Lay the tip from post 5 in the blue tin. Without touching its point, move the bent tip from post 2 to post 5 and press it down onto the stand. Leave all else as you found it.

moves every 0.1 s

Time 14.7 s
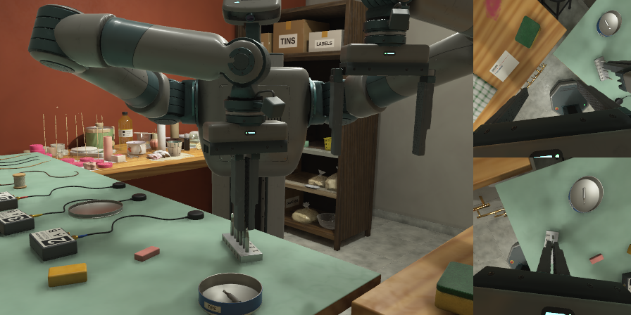C510 R506557413500600500405500467006e426479439 L562528419500600500400500496128e634475462

R495471515
R492480524e489486508
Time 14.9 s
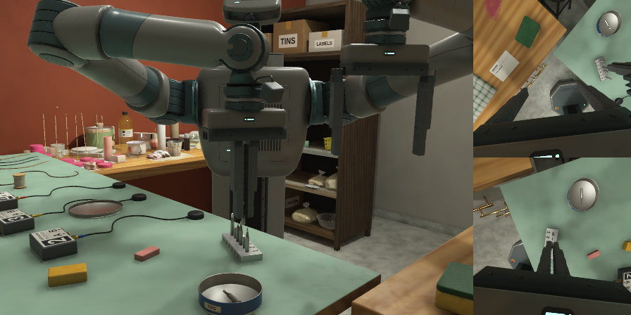C510 R506552415500600500405500468006e425477441 L562528419500600500400500496128e634475462

R490490529e487489508
R491504526
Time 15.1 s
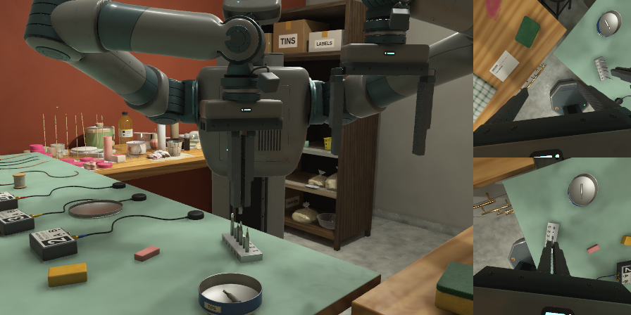C510 R504550419500600500405500467006e423474442 L562528419500600500400500496128e634475462

R493514520
R496519512
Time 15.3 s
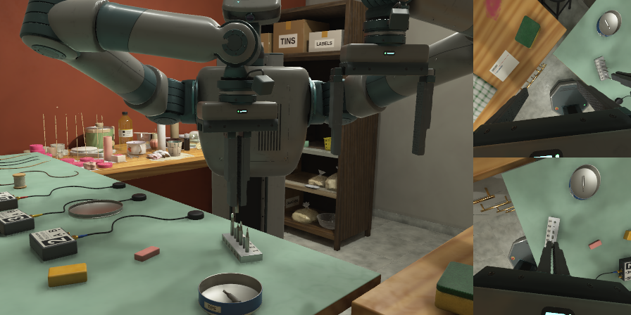C510 R503552423500600500405500467006e421474443 L562528420500600500400500496128e634475462

R498518506
R499512503
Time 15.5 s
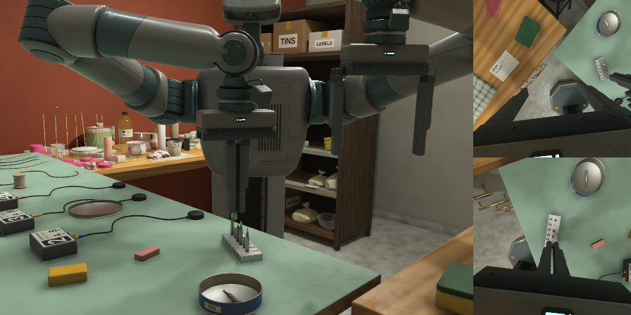C510 R503555424500600500405500467006e421476442 L562528419500600500400500496128e634475462

hold
hold
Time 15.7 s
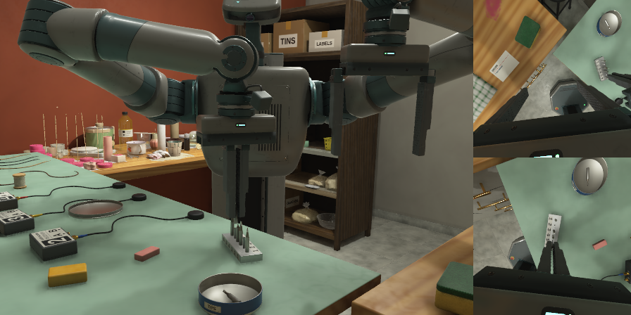C510 R503557424500600500405500467006e420477442 L562528419500600500400500496128e634475462

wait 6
R499500501
R499501501
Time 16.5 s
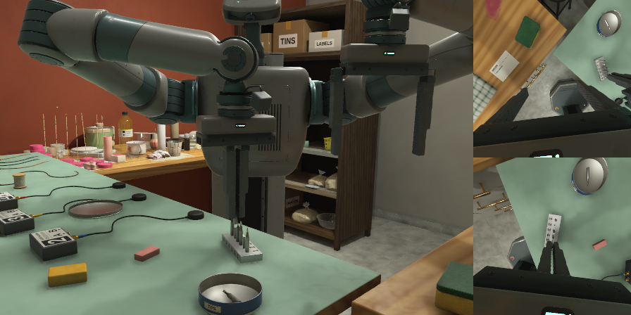C510 R503557424500600500405500467006e420477442 L562528419500600500400500496128e634475462

R499502501
R499504501
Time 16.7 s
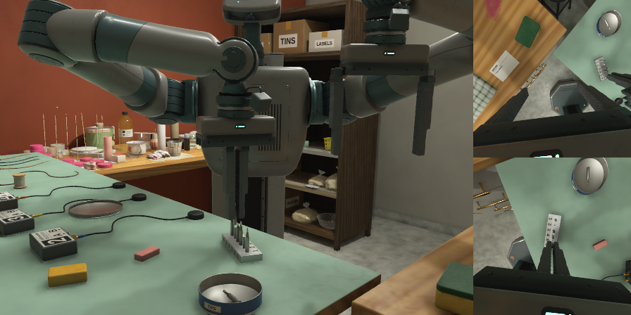C510 R502557424500600500405500467006e420477442 L562528419500600500400500496128e634475462

R499505501
R500506501
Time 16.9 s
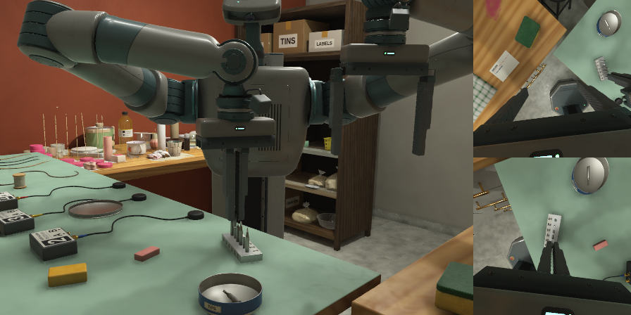C510 R502558424500600500405500467006e420478442 L562528419500600500400500496128e634475462

R500505501
R500506501
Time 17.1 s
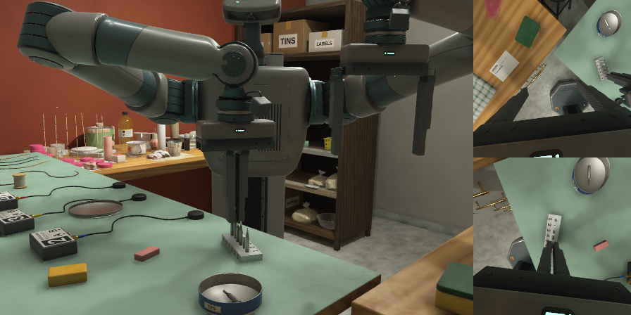C510 R502559424500600500405500467006e420478441 L562528419500600500400500496128e634475462

R499506501
R500506501
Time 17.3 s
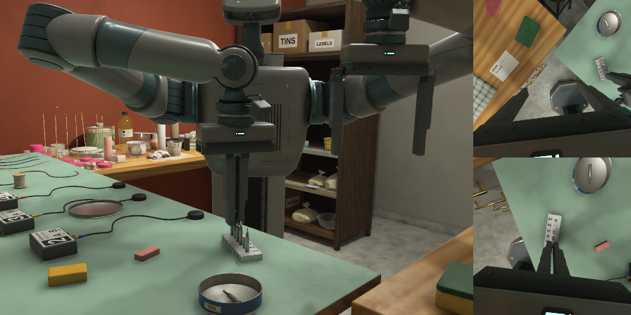C510 R502560424500600500405500467006e420479441 L562528419500600500400500496128e634475462

R500505501
R500506501
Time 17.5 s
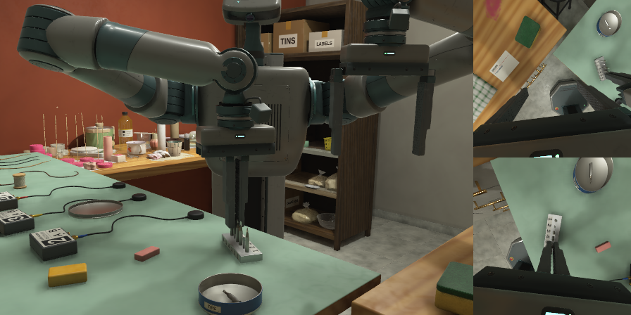C510 R502562424500600500405500467006e420480441 L562528419500600500400500496128e634475462

R499505501
R499506501
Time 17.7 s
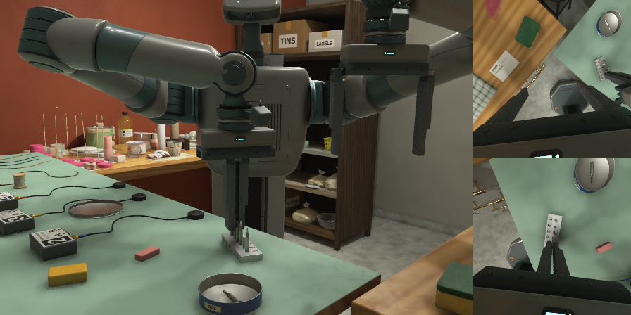C510 R502563424500600500405500467006e421480441 L562528419500600500400500496128e634475462

R499505501
R500506501
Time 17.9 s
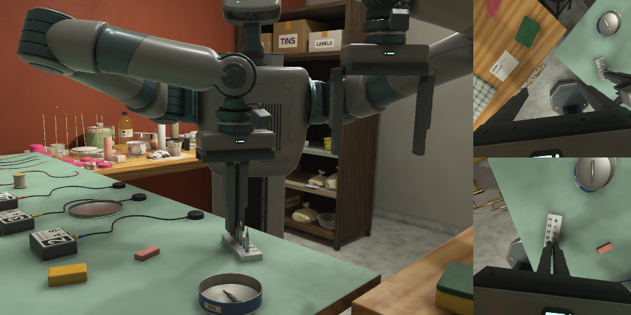C510 R502564424500600500405500467006e420481440 L562528419500600500400500496128e634475462

R500505501
hold
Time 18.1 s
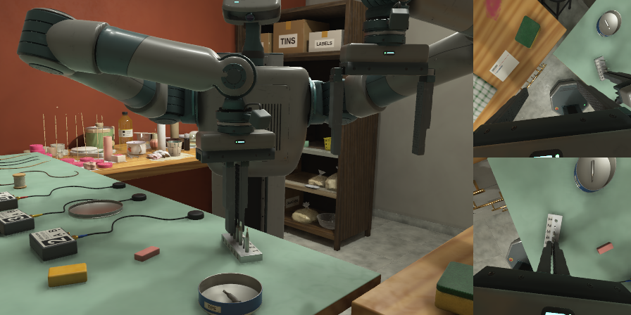C510 R502564424500600500405500467006e420481440 L562528420500600500400500496128e634475462

hold
R500500500
hold
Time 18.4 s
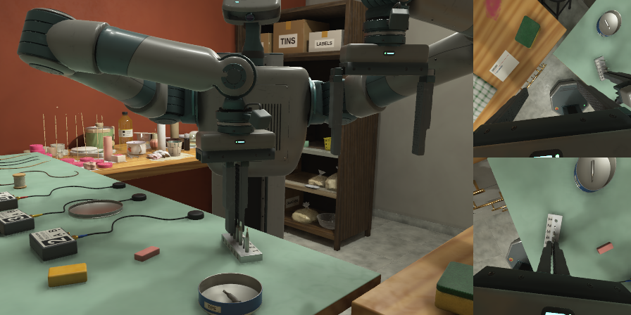C510 R502564424500600500405500467006e421481440 L562528419500600500400500496128e634475462

hold
hold
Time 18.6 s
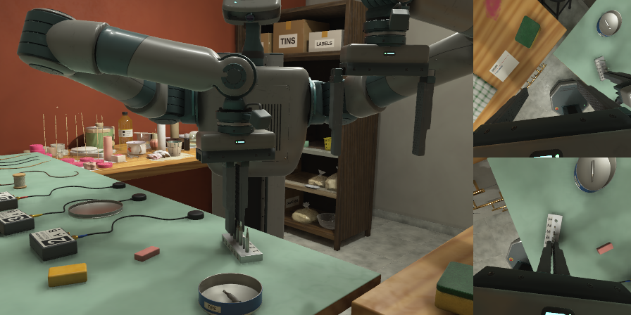C510 R502564424500600500405500467006e421481440 L562528419500600500400500496128e634475462

hold
R500499501
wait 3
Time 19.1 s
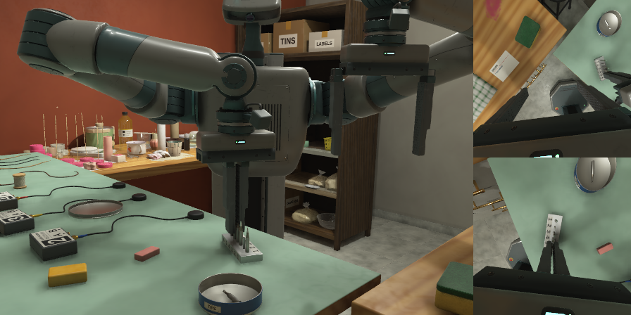C510 R503564424500600500405500467006e421481440 L562528419500600500400500496128e634475462

R499499501500500500510
hold
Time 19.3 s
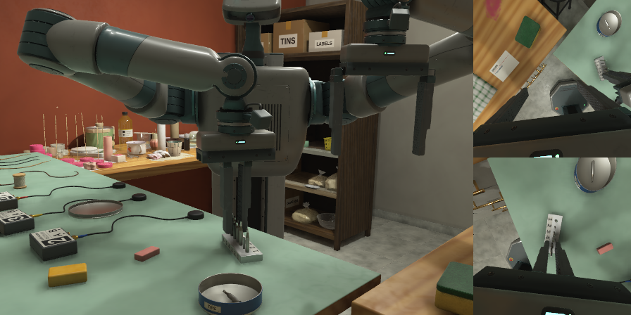C510 R502564424500600500405500467016e421481440 L562528419500600500400500496128e634475462

R499498501500500500507
R499492502
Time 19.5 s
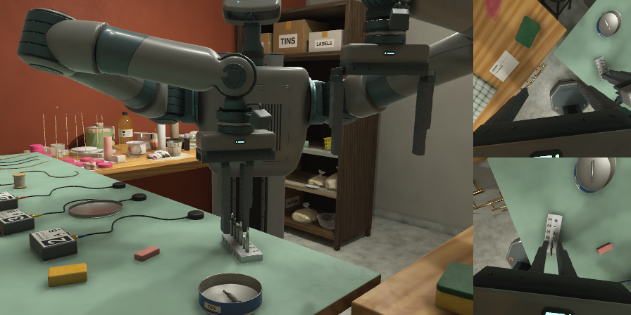C510 R502563424500600500405500467023e421481440 L562528419500600500400500496128e634475462

R500483502499500500515
R500469502
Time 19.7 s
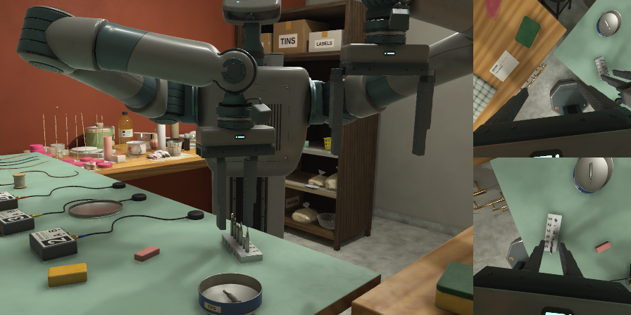C510 R502560424500600500405500467038e420480441 L562528419500600500400500496128e634475462

R500456502500500500515
R499450501e499475510
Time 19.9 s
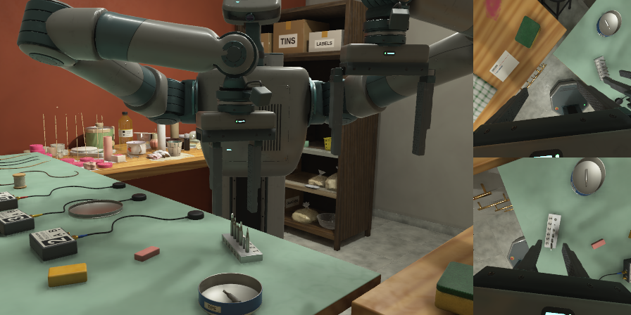C510 R502553424500600500405500467053e420477442 L562528419500600500400500496128e634475462

R499449501500500500507
R499457501
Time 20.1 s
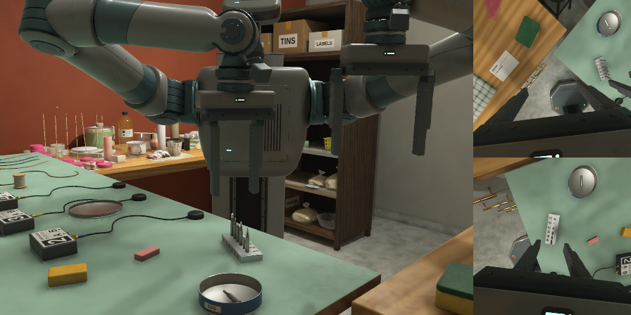C510 R502544424500600500405500468060e420472444 L562528419500600500400500496128e634475462

R500466502
R500479501
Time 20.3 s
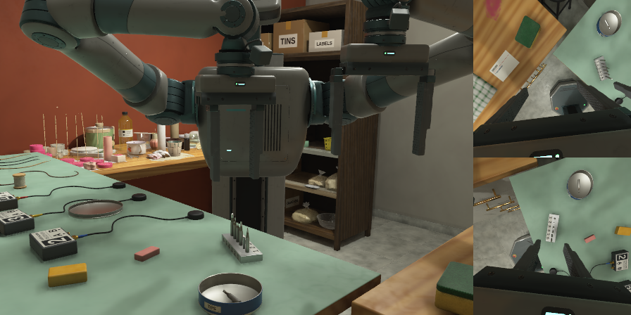C510 R502539424500600500405500468060e420469445 L562528419500600500400500496128e634475462

hold
hold
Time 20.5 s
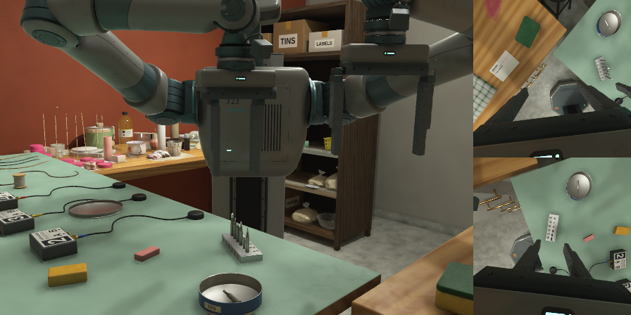C510 R502538424500600500405500467060e420468446 L562528419500600500400500496128e634475462

hold
hold
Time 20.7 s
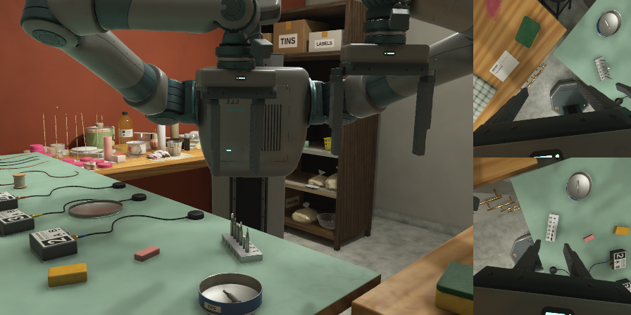C510 R502538424500600500405500467060e420468446 L562528419500600500400500496128e634475462

hold
hold
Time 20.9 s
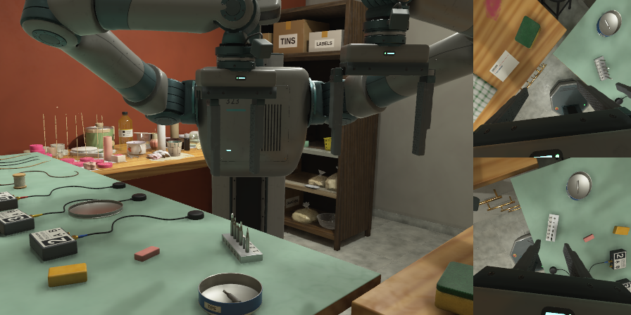C510 R502538424500600500405500467060e420468446 L562528419500600500400500496128e634475462

hold
hold
